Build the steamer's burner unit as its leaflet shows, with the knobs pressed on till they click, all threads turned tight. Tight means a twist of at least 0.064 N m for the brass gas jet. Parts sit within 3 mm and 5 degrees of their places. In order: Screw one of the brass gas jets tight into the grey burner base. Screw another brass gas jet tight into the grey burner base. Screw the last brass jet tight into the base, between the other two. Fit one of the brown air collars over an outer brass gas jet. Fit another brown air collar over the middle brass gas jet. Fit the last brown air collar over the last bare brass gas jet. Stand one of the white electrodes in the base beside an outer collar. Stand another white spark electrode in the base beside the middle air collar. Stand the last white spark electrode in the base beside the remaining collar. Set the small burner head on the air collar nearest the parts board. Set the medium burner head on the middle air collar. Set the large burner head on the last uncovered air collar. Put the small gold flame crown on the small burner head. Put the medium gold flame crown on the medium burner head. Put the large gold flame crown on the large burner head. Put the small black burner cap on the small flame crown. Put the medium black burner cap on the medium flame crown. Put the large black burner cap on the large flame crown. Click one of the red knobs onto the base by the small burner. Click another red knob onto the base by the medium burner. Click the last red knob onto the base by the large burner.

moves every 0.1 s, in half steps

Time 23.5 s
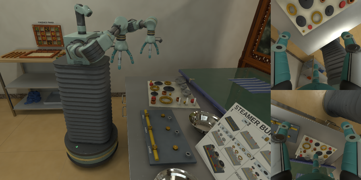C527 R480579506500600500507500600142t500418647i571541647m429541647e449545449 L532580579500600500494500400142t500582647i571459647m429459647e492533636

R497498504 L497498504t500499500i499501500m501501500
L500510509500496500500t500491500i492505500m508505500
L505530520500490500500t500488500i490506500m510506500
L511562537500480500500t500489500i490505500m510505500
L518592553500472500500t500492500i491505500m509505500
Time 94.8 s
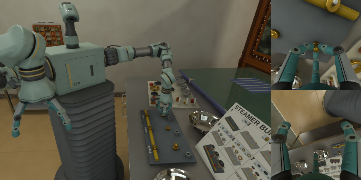C527 R433579352500600500572500569142t500418647i571541647m429541647e371545331 L549645463500600500422500562011t500515646i512493646m489494646e548559529

hold
Li489508493
Lt500493497i491506495m508505496
Lt500498499i497502498m503502498
Lt500501500i501500500m499500500
Lt500502500i502499500m498499500
Lt500503500i502498500m497498500
hold
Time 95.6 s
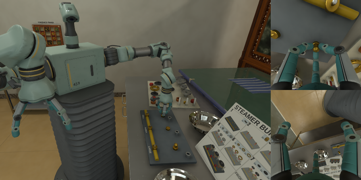C527 R433579352500600500572500569142t500418647i571541647m429541647e371545331 L550645463500600500422500562018t500518646i515492647m486492646e548559529

Li501499500
Li502499500m498499500
L498496501500494500500m498499500
L498496501500452500500t500501500
L498496501500406500500
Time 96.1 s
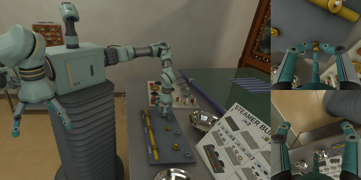C527 R433579352500600500572500569142t500418647i571541647m429541647e371545331 L550645463500600500419500558022t500519646i517491647m484491646e548560529

L496498502500366500500
L496498502500348500500
L496498502500340500500e501512497
L498498501500338500500t500500501
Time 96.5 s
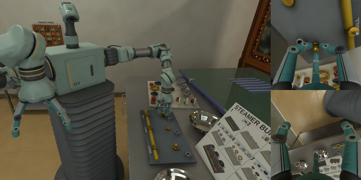C527 R433579352500600500572500569142t500418647i571541647m429541647e371545331 L549645463500600500403500477023t500520646i517490647m483490646e548562530

L498498501500338500500
L498498501500338500500
L498498501500338500500
L498496501500336500500e500512500
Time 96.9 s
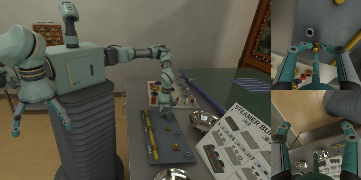C527 R433579352500600500572500569142t500418647i571541647m429541647e371545331 L549645463500600500455500411023t500520647i517490647m483490646e548564530

L498496501500336500500
L498496501500336500500
L498498501500338500500
L498498501500338500500e501510497
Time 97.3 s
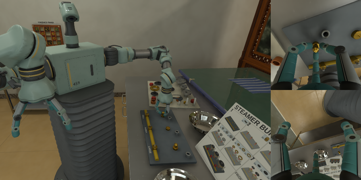C527 R433579352500600500572500569142t500418647i571541647m429541647e371545331 L549645463500600500540500408023t500520647i517490647m483490646e547566531

L498498501500338500500
L498496501500338500500
L498498501500336500500
L498498501500336500500
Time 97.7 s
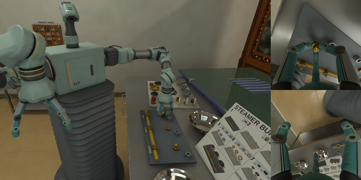C527 R433579352500600500572500569142t500418647i571541647m429541647e371545331 L549645463500600500596500471023t500520647i517490647m483490646e547568531

L498498501500336500500e501508497
L498498501500338500500
L498496501500338500500
L498496501500338500500
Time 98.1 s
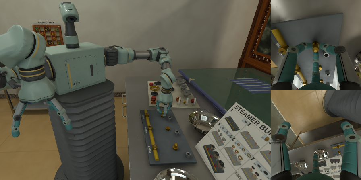C527 R433579352500600500572500569142t500418647i571541647m429541647e371545331 L549645463500600500584500555023t500520647i517490647m483490646e547569532

L498498501500336500500
L498498501500344500500
L498498501500386500500e501506497
L498498501500434500500
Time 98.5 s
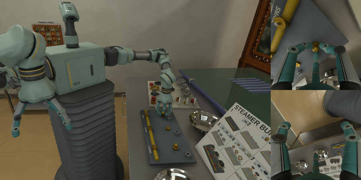C527 R433579352500600500572500569142t500418647i571541647m429541647e371545331 L549645463500600500523500597023t500520647i517490647m483490646e546571532

hold
L498496501500490500500
hold
hold
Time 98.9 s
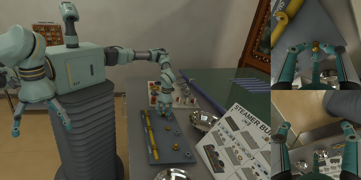C527 R433579352500600500572500569142t500418647i571541647m429541647e371545331 L549645463500600500515500599023t500520647i517490647m483490646e547571532

hold
Lt500495500i496502500m503501501
L498498501t500494500m504502501
Lt500494500i495503500m504502500
Lt500498499i498501499m502501499
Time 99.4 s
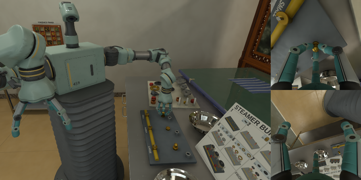C527 R433579352500600500572500569142t500418647i571541647m429541647e371545331 L549645463500600500515500599016t500515647i514492647m486492647e547571532

Lt500495497i493504496m506504496
Lt500491495i489507493m510506494
L498498501500508500500t500489494i487508492m512507493
L498496501500548500500t500490495i488507493m511506494
L498496501499596498500
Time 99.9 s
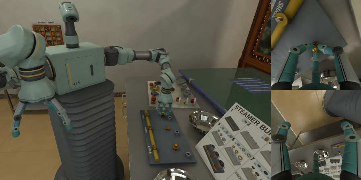C527 R433579352500600500572500569142t500418647i571541647m429541647e371545331 L549645463500600500521500598012t500514646i512492646m488493645e547571532

L498496501499634498500
L498496501500652500500i489508493e505486491
L498496501500660500500t500489495i487510492m513506493
L498496501500662500500t500488494i486511491m515507492
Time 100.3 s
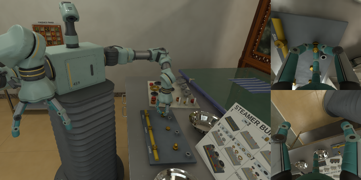C527 R433579352500600500572500569142t500418647i571541647m429541647e371545331 L549645463500600500582500558012t500514646i512492646m488494645e547569532

L498496501500662500500t500487493i484512489m517508490
L498496501500662500500
L498496501500662500500m517507490
L498496501500664500500e505488491
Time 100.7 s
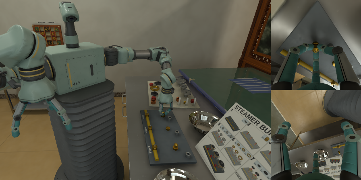C527 R433579352500600500572500569142t500418647i571541647m429541647e371545331 L549645463500600500597500475011t500513646i512492646m488494645e547568531

L498496501499664498500
L498496501499664498500
L498496501499662498500
L499496503500662500500e505486491
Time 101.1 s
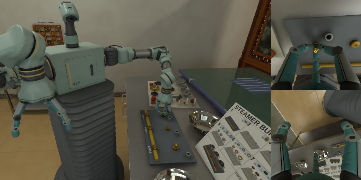C527 R432579352500600500572500569142t500418647i571541647m429541647e371545331 L549645463500600500543500410011t500513646i512492645m488494645e547566531

L499496503500662500500
L499496503500664500500
L498496501499664498500
Re503500501 L500496500499664498500i485513489m517506490e504484489
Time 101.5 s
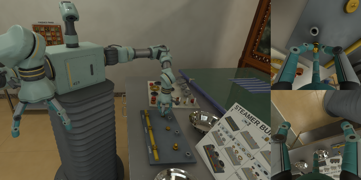C527 R433579352500600500572500569142t500418647i571541647m429541647e371545331 L549645463500600500458500409011t500513646i512492645m488494645e547564530

L500496500499662498500
L500496500500662500500
L500496500502662499500
L500496500502664499500
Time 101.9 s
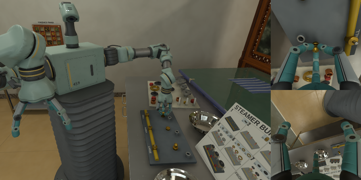C527 R433579353500600500572500569142t500418647i571541647m429541647e371545331 L549646463500600500404500473011t500514646i512493645m488494645e548562529

L500496500499664498500e503484488
L500496500499656498500
L500496500500614500500
L499496498500568500500
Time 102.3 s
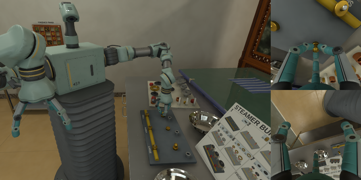C527 R433579352500600500572500569142t500418647i571541647m429541647e371545331 L549646463500600500411500546011t500514646i512493645m488494645e548560529

hold
hold
Lt500486493m516505492
hold
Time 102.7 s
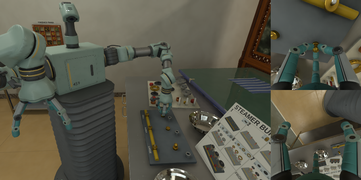C527 R433579353500600500572500569142t500418647i571541647m429541647e371545331 L549646463500600500422500563011t500514646i512493645m488494645e548559528

Lt500489495i488509493m512504494
Lt500496498i496503498m504502498
Lt500501500i501500500m499500500
Lt500502500i502499500m498499500
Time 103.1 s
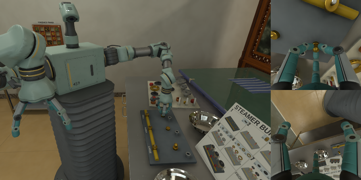C527 R433579353500600500572500569142t500418647i571541647m429541647e371545331 L549645463500600500422500563014t500516646i514493646m487493646e548559528

L498496501t500503500i503498500m498498500
hold
Li501499500
hold
L496498502500492500500t500501500i501499500m499499500
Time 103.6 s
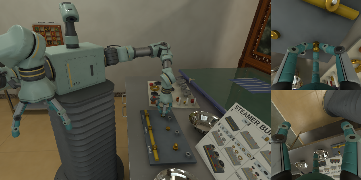C527 R433579352500600500572500569142t500418647i571541647m429541647e371545331 L549645463500600500422500563019t500518646i516491646m485492646e548559528

L498498501500452500500m498499501
L498498501500404500500t500501500i501499501
L498498501500366500500t500501500m498499501
L498496501500348500500
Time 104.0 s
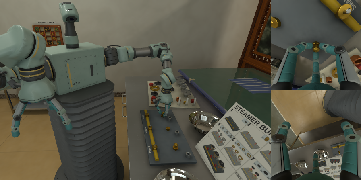C527 R433579352500600500572500569142t500418647i571541647m429541647e371545331 L549645463500600500404500529022t500519646i517490647m484491646e548561529

L496498502500340500500e501510497
L498498501500338500500
L498498501499336498500
L498498501500338500500
